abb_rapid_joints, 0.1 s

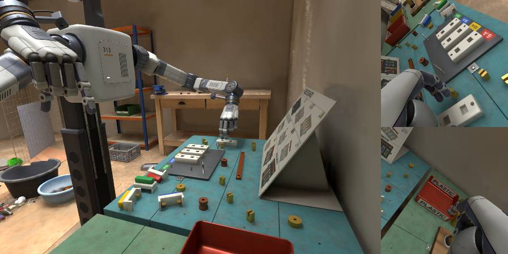R joints -7 59 43 131 70 -100 18, 385 -430 1090, 0 0 -100, 100 0 0, 72, tips 15 -12 123, 15 105 124, 6 43 75, -10 40 66, -21 39 60. L joints 49 51 -59 87 100 -69 -69, 519 229 855, 0 -1 -100, 1 100 -1, 46, tips 15 -16 124, 24 -78 126, 7 -77 125, -10 -41 66, -21 -40 59. Torso joints 725. Base. Camera 734 -684 1138, -38 89 -25, 92 38 -5
T_ROB_R: MoveAbsJ [-7.0,58.9,42.9,131.1,69.9,-100.1,17.7], vmax, fine, tool0;
T_ROB_R: g_MoveTo 71.6;
T_ROB_R: Set_thumb [15.1,-12.3,123.0];
T_ROB_R: Set_index [15.2,105.2,123.8];
T_ROB_R: Set_middle [6.1,43.4,74.6];
T_ROB_R: Set_ring [-9.9,39.8,66.2];
T_ROB_R: Set_little [-21.4,39.0,59.9];
T_ROB_L: MoveAbsJ [49.0,50.7,-59.4,86.5,100.0,-68.9,-68.8], vmax, fine, tool0;
T_ROB_L: g_MoveTo 46.4;
T_ROB_L: Set_thumb [14.7,-16.2,124.3];
T_ROB_L: Set_index [24.3,-77.9,125.8];
T_ROB_L: Set_middle [6.6,-77.4,125.1];
T_ROB_L: Set_ring [-9.7,-40.5,65.8];
T_ROB_L: Set_little [-21.5,-39.5,59.5];
Set_torso [724.7];
Set_base [0.0,0.0,0.0];

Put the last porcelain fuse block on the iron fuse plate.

T_ROB_R: g_MoveTo 72.0;
T_ROB_R: Set_thumb [14.9,-12.0,123.1];
T_ROB_R: Set_index [15.9,105.7,124.2];
T_ROB_R: Set_middle [6.3,43.9,75.1];
T_ROB_R: Set_ring [-10.1,40.0,66.1];
T_ROB_R: Set_little [-21.2,39.5,59.1];
T_ROB_L: MoveAbsJ [49.0,50.6,-59.5,85.8,99.8,-69.2,-69.3], vmax, fine, tool0;
T_ROB_L: g_MoveTo 46.7;
T_ROB_L: Set_thumb [14.8,-15.6,124.3];
T_ROB_L: Set_middle [6.6,-77.9,125.1];
T_ROB_L: Set_ring [-9.7,-40.5,65.9];
T_ROB_L: Set_little [-21.3,-39.5,59.5];
Set_base [0.0,-0.1,0.0];
